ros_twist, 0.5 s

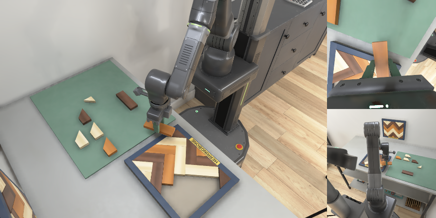R 515 121 80, 0 -1 -100, -89 -46 1, 38. Base. Camera 889 605 855, -42 -52 -74, -78 63 0

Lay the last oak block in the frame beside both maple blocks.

twist: {linear: {x: 0.048, y: 0.280, z: -0.001}, angular: {x: 0.00, y: -0.01, z: 0.31}}
gripper: {position: 0.029}
cmd_vel: {linear: {x: 0.000, y: 0.000}, angular: {z: 0.000}}
